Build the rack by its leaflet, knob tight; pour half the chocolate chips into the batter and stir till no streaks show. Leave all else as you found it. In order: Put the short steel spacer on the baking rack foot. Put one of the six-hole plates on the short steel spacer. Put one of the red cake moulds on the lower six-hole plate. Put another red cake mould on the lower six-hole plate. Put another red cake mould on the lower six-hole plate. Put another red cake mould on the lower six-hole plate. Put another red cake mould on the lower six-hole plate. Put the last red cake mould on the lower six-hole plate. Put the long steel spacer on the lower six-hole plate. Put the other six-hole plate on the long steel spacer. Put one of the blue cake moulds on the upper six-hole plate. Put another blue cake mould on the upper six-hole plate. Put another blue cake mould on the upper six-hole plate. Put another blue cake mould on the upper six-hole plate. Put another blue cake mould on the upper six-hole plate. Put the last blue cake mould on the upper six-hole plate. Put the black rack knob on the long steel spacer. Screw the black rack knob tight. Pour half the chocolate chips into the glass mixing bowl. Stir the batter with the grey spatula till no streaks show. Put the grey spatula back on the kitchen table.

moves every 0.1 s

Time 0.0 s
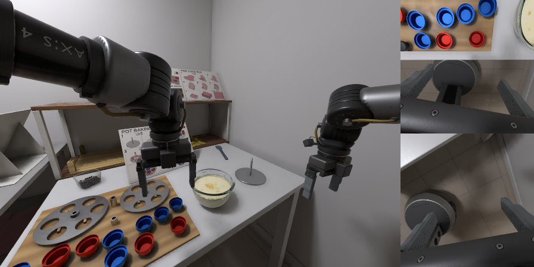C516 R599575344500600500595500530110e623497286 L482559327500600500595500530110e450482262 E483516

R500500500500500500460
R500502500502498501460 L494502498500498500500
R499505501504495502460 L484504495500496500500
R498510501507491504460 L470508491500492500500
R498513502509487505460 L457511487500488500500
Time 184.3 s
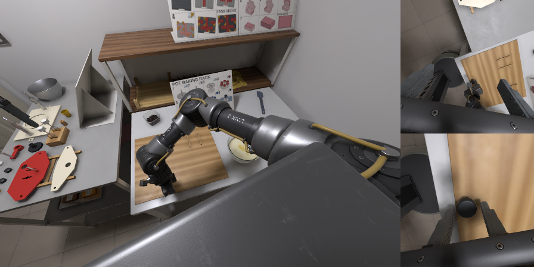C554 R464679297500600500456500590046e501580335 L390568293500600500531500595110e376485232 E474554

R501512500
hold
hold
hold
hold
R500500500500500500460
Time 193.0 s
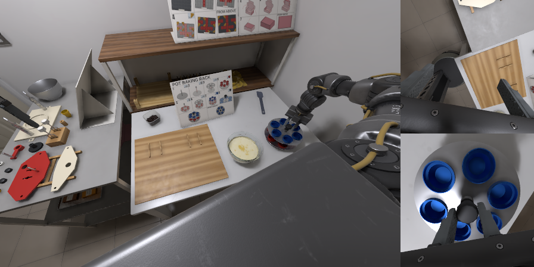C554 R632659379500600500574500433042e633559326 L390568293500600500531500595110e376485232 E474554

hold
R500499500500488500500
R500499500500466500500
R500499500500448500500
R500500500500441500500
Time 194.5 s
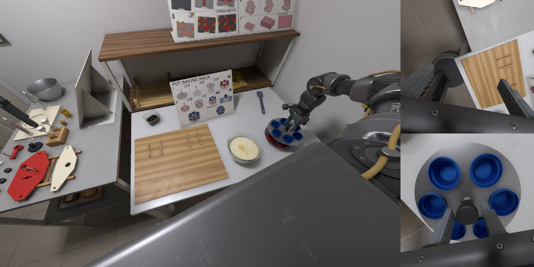C554 R632658379500600500493500600046e633557326 L390568293500600500531500595110e376485232 E474554

R499500500500440500500
R500500499500439500500
R500500500500440500500
R500500500500440500500
R500500500500440500500
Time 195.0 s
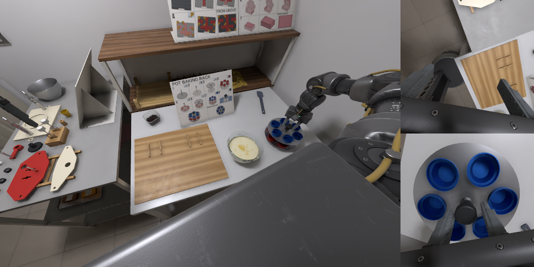C554 R632658379500600500412500547046e632556327 L390568293500600500531500595110e376485232 E474554

R500499500500440500500e499494502
R500499500500440500500
R500499501500440501500
R501501499500440500500
R500500500500440500500
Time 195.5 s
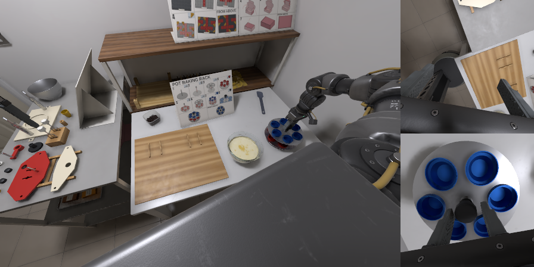C554 R632659379500600500413500451046e632555327 L391568293500600500531500595110e376485232 E474554

R500500499500440500500
R500499500500440500500
R500500500500452500500
R500500500500473500500
hold
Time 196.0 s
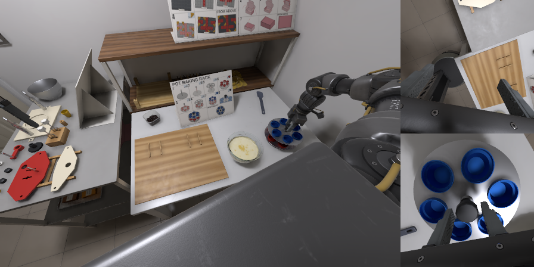C554 R632659379500600500478500402046e632555327 L390568293500600500531500595110e376485232 E474554

hold
hold
R500499500500500500460
R500499500500500500460
R500500500500500500460
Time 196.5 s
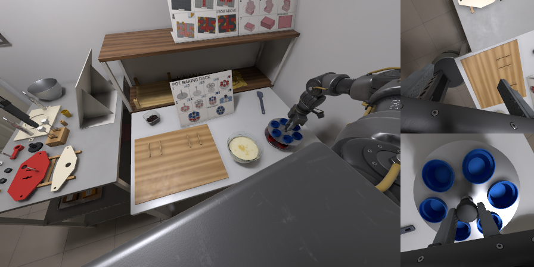C554 R632658379500600500479500402034e632555327 L390568293500600500531500595110e376485232 E474554

R500500500500500500490
R500500500500512500490
R500500500500534500490
R500500500500552500500
R500500500500559500500
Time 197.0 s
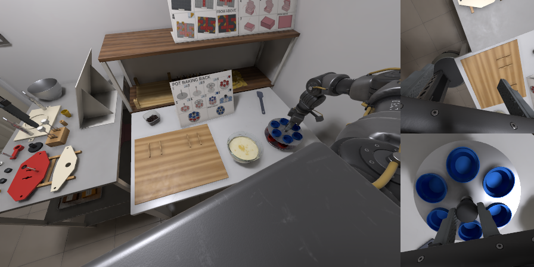C554 R632658379500600500437500423034e632555327 L390568293500600500531500595110e376485232 E474554

R499500499500559500500
R499500499500560500500
R499500499500560500500e500499500
R498500499500560500500
R498500498500560500500
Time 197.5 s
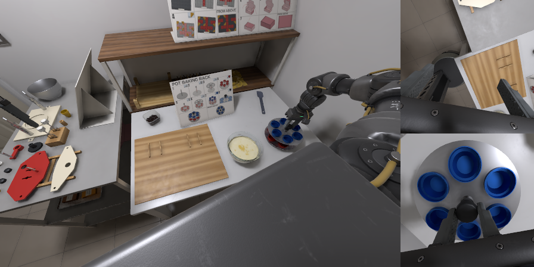C554 R633658379500600500401500512034e632556327 L390568293500600500531500595110e376485232 E474554

R498500498500559500500
R497500498500560500500
R497500498500560500500
R496500499500560500500
R496500499500560501500
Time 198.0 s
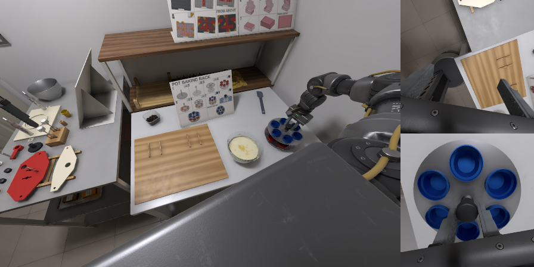C554 R633658379501600500457500590034e632557326 L390568293500600500531500595110e376485232 E474554

R496500499500560501500
R496500500500560501500
R496500500500560501500
R496500501500560501500e498498502
R496500501500560501500e499500501
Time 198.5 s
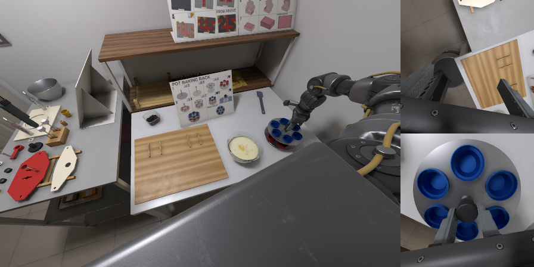C554 R633659379501600500554500584034e633558326 L390568293500600500531500595110e376485232 E474554

R496500501500560500500e499501500
R496500502501560500500e501503499
R496500502501560500500e500501500
R497500502501560500500e500501500
R497500503501560500500
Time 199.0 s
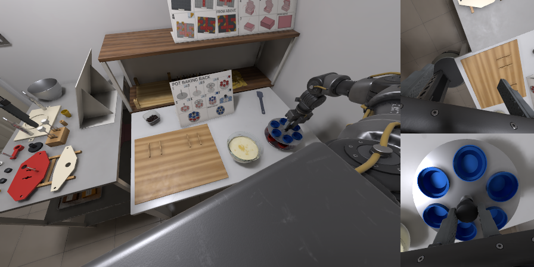C554 R633659378500600499600500500034e633558326 L390568293500600500531500595110e376485232 E474554

R498500503501560500500
R498500503501560499500
R498500503501548499500
R499500503501526499500
R499500502500508500500
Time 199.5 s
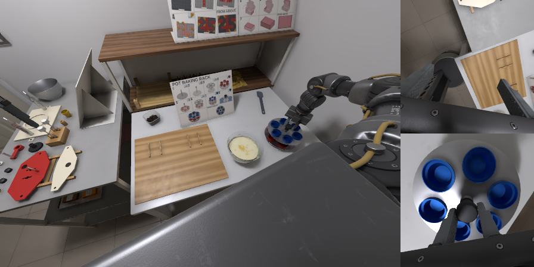C554 R632659378500600500574500433034e633559325 L390568293500600500531500595110e376485232 E474554

hold
hold
R499500502500500500512
hold
hold
hold
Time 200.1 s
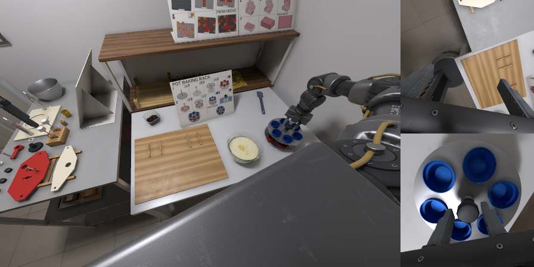C554 R632659379500600500574500432046e633559326 L390568293500600500531500595110e376485232 E474554

R500500500500495499500
R500500500500477500500
R500500500500456500500
R500500500500444500500
R499499500500441500500
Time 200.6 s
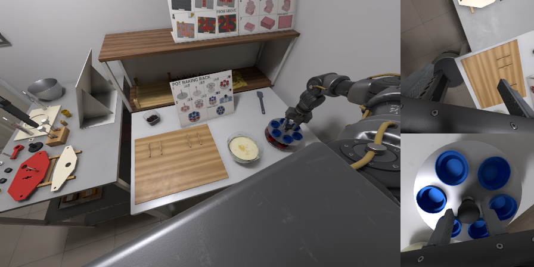C554 R632659379500600500596500473046e633559326 L390568293500600500531500595110e376485232 E474554

R500499500500440500500
R500500500500440500500
R500500500500440500500e499494503
R500500500500439501500
R500499500500440501500
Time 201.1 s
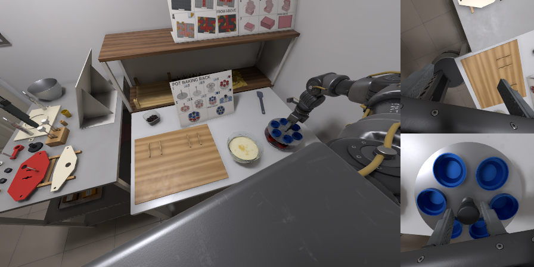C554 R632659379500600500574500567046e632557326 L390568293500600500531500595110e376485232 E474554

R500500499500440500500
R500500500500440500500
R500500500500439500500
R500500500500439500500
R500500500500440500500
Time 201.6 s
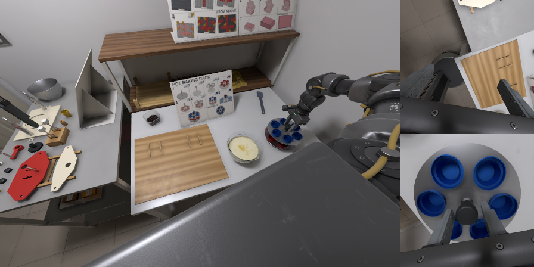C554 R632659379500600500482500598046e632557327 L390568293500600500531500595110e376485232 E474554

R500499500500440500500
R499499500500440500500
R500500499500440500500
R500500499500440500500
R500500500500440500500
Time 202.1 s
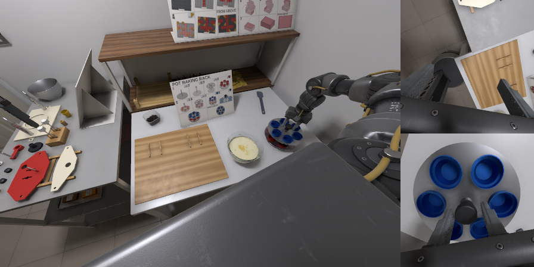C554 R632659379500600500407500538046e632557327 L390568293500600500531500595110e376485232 E474554

R500500500500440501500
R500500500500440501500e499494502
R500499500500439500500
R499499501500440500500
R500500500500440500500
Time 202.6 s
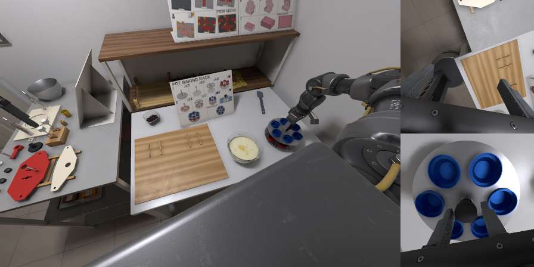C554 R632658379500600500419500442046e632555327 L390568293500600500531500595110e376485232 E474554

R500500500500441500500
R501500499500443500500
R500500499500462500500
hold
hold
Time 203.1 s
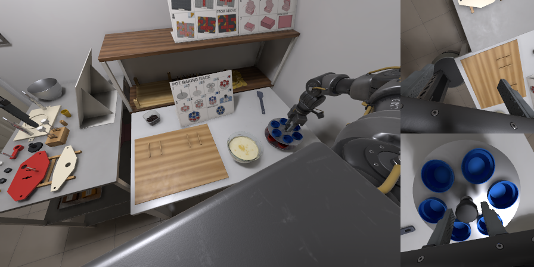C554 R632659379500600500479500402046e632554327 L390568293500600500531500595110e376485232 E474554

R500499500
hold
R500500500500500500460
R500500500500500500460
R500500500500500500460
R500500500500500500461
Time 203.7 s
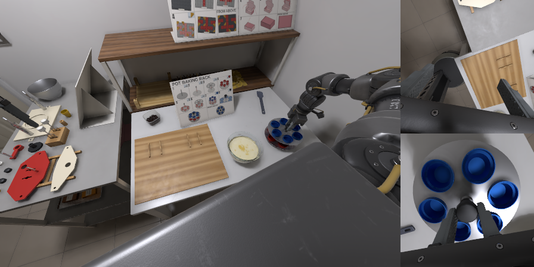C554 R632659379500600500479500402034e632554327 L390568293500600500531500595110e376485232 E474554

hold
hold
R500500500500512500500
R500500500500533500500
R500500500500551500500
R500500500500559500500
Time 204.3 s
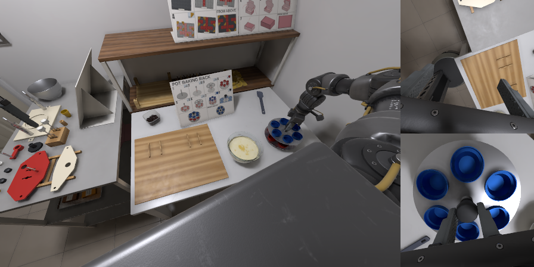C554 R632659379500600500445500416034e632555327 L390568293500600500531500595110e376485232 E474554

R500500499500560500500
R499500499500560500500
R499500499500560500500
R499500498500560500500
R498500498500561500500e500498500
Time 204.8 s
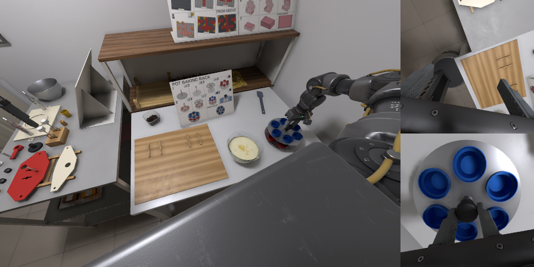C554 R633659379500600500400500502034e632556327 L390568293500600500531500595110e376485232 E474554

R498500498500560500500
R497500498500560500500
R497500498499559500500
R496500498499560500500
R496500499499559501500
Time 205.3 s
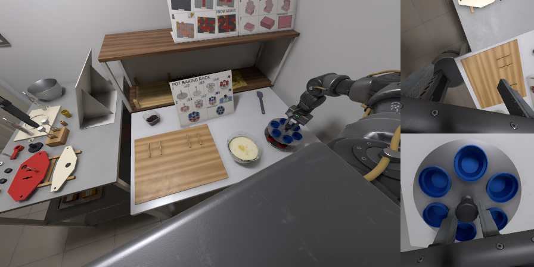C554 R633659379501600500448500585034e632557326 L390568293500600500531500595110e375485232 E474554

R496500499500560501500
R496500499500560501500
R495500500500560500500
R495500500500560500500
R495500501500560501500
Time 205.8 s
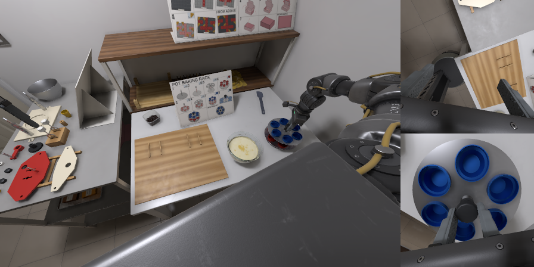C554 R633659378501600500545500589034e632558326 L390568293500600500531500595110e375485232 E474554

R496500501501560501500
R496500502501559501500
R496500502501560500500e500499501
R497500503501560500500
R497500503501560500500
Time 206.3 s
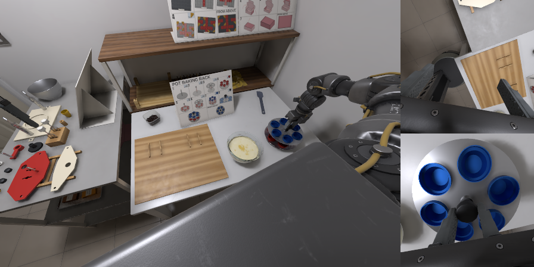C554 R633659378500600499599500511034e633558326 L390568293500600500531500595110e376485232 E474554

R497500503501560500500
R498500503501561500500
R498500503501548499500
R499500503501527499500
hold
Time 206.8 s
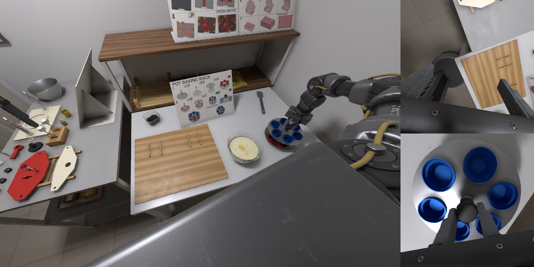C554 R632659378500600500575500433034e633559325 L390568293500600500531500595110e376485232 E474554

hold
hold
R499500502500500500512
hold
R499500502
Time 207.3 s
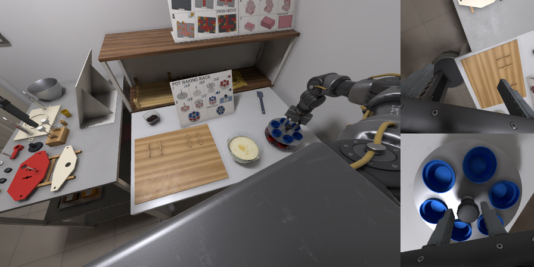C554 R632659379500600500574500432046e633559325 L390568293500600500531500595110e376485232 E474554

hold
R500499500500487500500
R500499499500466500500
R500500500500448500500
R500500500500441500500
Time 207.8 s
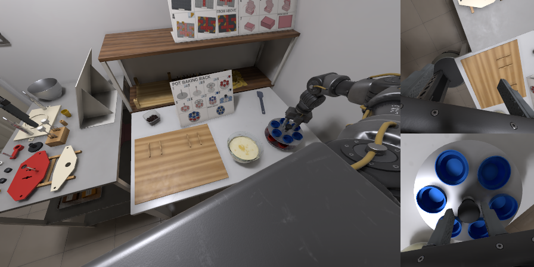C554 R632659379500600500596500474046e633559326 L390568293500600500531500595110e376485232 E474554

R500500500500440500500
R500500500500440500500e499494501
R500500500500440500500
R500499500500440500500
R500500499500439500500
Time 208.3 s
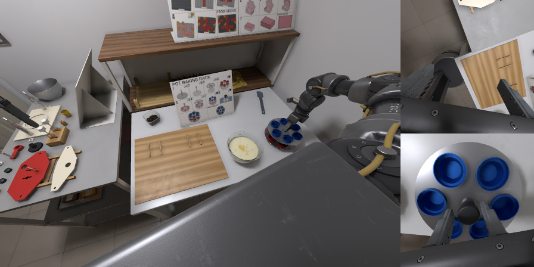C554 R632659379500600500574500567046e632558326 L390568293500600500531500595110e376485232 E474554

R500500500500440500500
R500500500500440500500
R500500500500440500500
R500500500500439500500
R500499500500440500500
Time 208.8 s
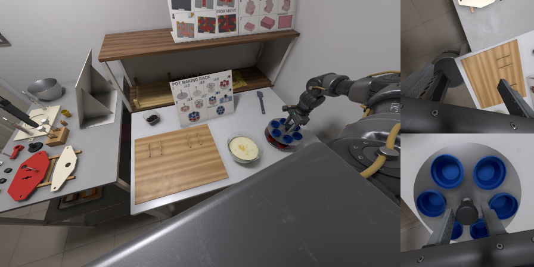C554 R632659379500600500482500598046e632557326 L390568293500600500531500595110e376485232 E474554

R500499500500439500500
R500500500500440500500
R500500500500440500500
R500500500500441500500e499495503
R500500500500440500500
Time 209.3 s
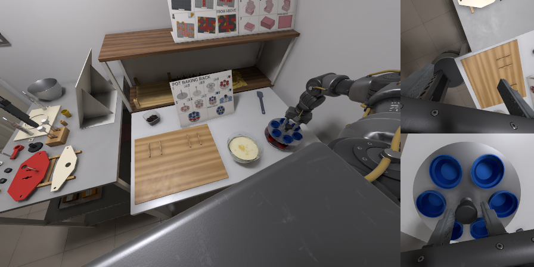C554 R632659379500600500407500538046e632557327 L390568293500600500531500595110e376485232 E474554

R499499500500440500500
R500500499499440500500
R500500500500440500500
R500500500500440501500
R500499500500440501500
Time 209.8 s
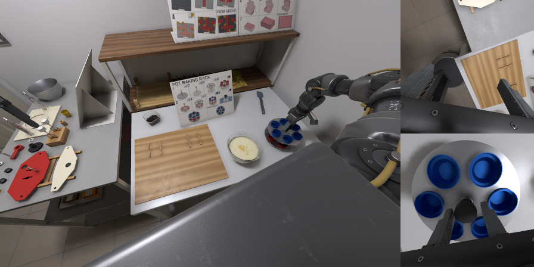C554 R632659379500600500418500442046e632556327 L390568293500600500531500595110e376485232 E474554

R500499500500440500500
R500500500500439500500
R500500500500452500500
R500500500500474500500
R500500499500492500500
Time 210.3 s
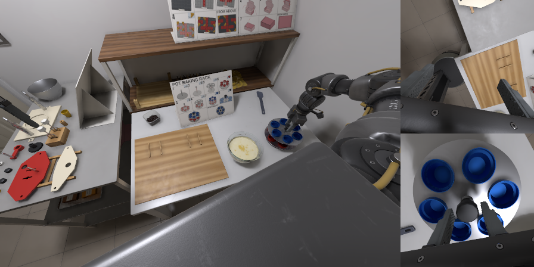C554 R632659379500600500479500402046e632555327 L390568293500600500531500595110e376485232 E474554

hold
hold
R500500500500500500460
R500500500500500500460
R500500500500500500460
R500500500500500500465
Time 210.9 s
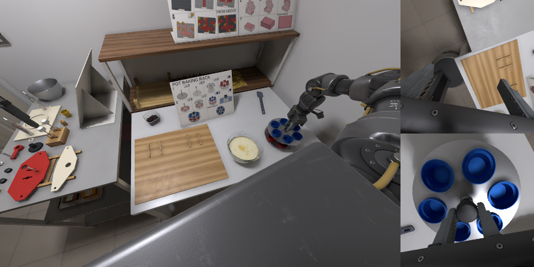C554 R632659379500600500479500402034e632555327 L390568293500600500531500595110e376485232 E474554

R500500500500504500500
R500500500500523500500
R500500500500544500500
R500500500500557500500
R500500499500560500500e501500500
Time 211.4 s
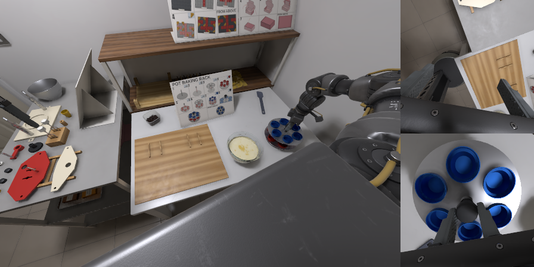C554 R632659379500600500437500422034e632556327 L390568293500600500531500595110e376485232 E474554

R500500499500560500500
R499500499500560500500
R499500499500560500500
R498500498500560500500
R498500498500560500500
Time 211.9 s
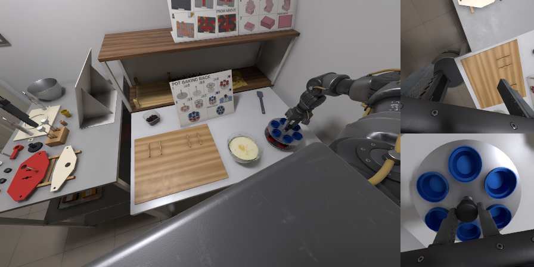C554 R633659379500600500401500512034e632556327 L390568293500600500531500595110e376485232 E474554

R497500498499560500500
R497500498499560500500
R497500498499560500500
R496500499499560500500e498500502
R496500499499560500500e498500501
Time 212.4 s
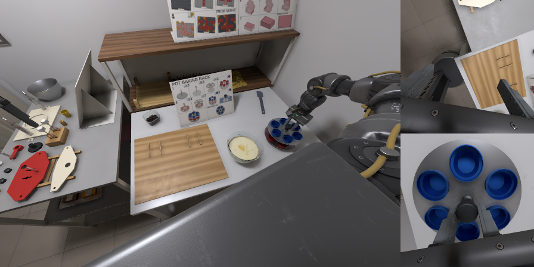C554 R633659379500600501457500590034e632557326 L390568293500600500531500595110e376485232 E474554

R496500499499560500500e498501502
R496500500500560500500e499500502
R496500500500560500500e499501501
R496500501500559501500
R496500501500560501500
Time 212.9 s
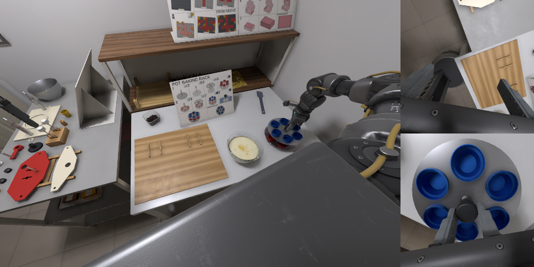C554 R633659379501600500553500585034e633558326 L390568293500600500531500595110e376485232 E474554

R496500502500560501500
R496500502500560501500
R496500502501560500500
R497500503501560500500
R497500503501560500500
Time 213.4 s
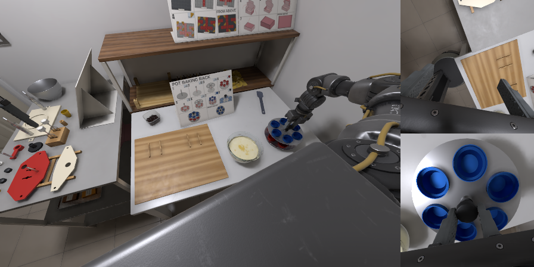C554 R633659378500600499600500500034e633559326 L390568293500600500531500595110e376485232 E474554

R498500503501560500500
R498500503501556500500
R499500503501538500500
hold
hold
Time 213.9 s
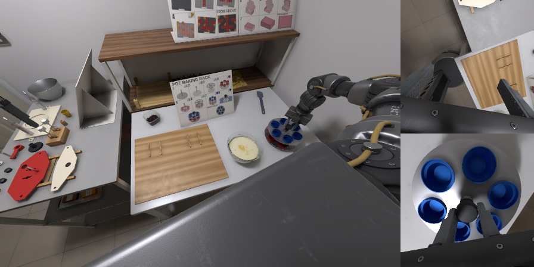C554 R632659378500600499574500433034e633560326 L390568293500600500531500595110e376485232 E474554

hold
R499500503501500499512
hold
hold
hold
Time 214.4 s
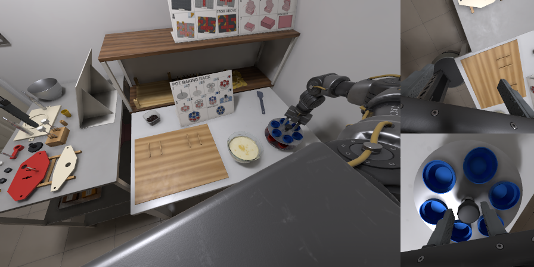C554 R632659379500600500574500433046e633560325 L390568293500600500531500595110e376485232 E474554

R500499500500488500500
R500499499500466500500e500496502
R500499499500448500500
R500500500500441500500
R500500500499441500500
